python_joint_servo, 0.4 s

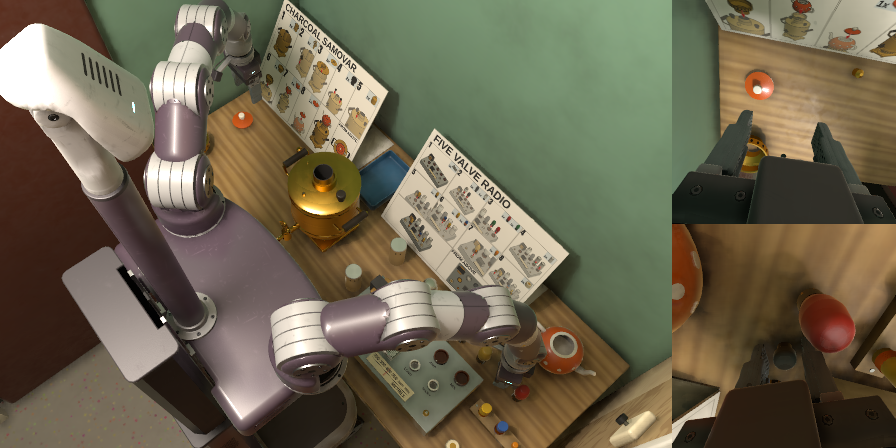R joints 29 79 24 55 0 22 30, 439 -399 17, 0 0 -100, -86 -51 0, 37. L joints 46 55 30 56 0 39 -47, 403 544 184, 1 0 -100, 0 -100 0, 66. Torso joints 880. Base. Camera -80 -465 1483, 28 37 -88, 78 -62 -2
right.servo_j([0.510, 1.386, 0.424, 0.959, 0.003, 0.376, 0.528])
right.gripper.move(0.037)
left.servo_j([0.807, 0.958, 0.516, 0.979, 0.007, 0.677, -0.813])
left.gripper.move(0.066)
torso.move(0.880)
base.move(0.000, 0.000, 0.000)

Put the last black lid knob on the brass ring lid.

right.servo_j([0.511, 1.390, 0.423, 0.955, 0.000, 0.376, 0.530])
right.gripper.move(0.001)
